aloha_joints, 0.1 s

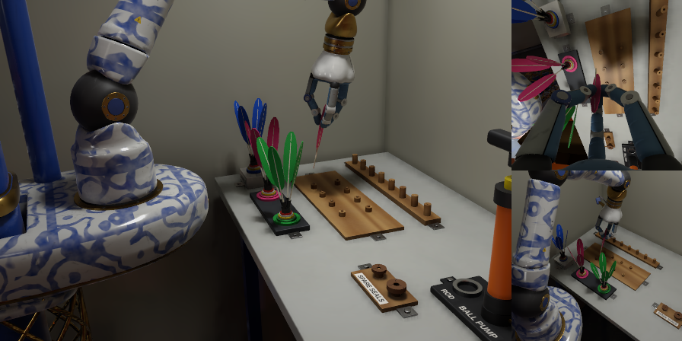R joints -14 29 -19 95 19 67 37, 507 34 186, -13 16 -98, 63 -75 -21, 1, tips 0 -9 147, 7 5 147, -7 5 147. Torso joints 533. Base. Camera -19 -911 475, 34 88 -35, 92 -38 -6
[-0.237, 0.498, -0.337, 1.663, 0.339, 1.171, 0.640, 0.01, 0.000, -0.009, 0.147, 0.007, 0.005, 0.147, -0.007, 0.005, 0.147, 0.533, 0.000, 0.000, 0.000]

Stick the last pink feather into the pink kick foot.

[-0.246, 0.470, -0.343, 1.719, 0.365, 1.166, 0.701, 0.00, 0.000, -0.005, 0.145, 0.003, 0.001, 0.144, -0.004, 0.002, 0.144, 0.533, 0.000, 0.000, 0.000]
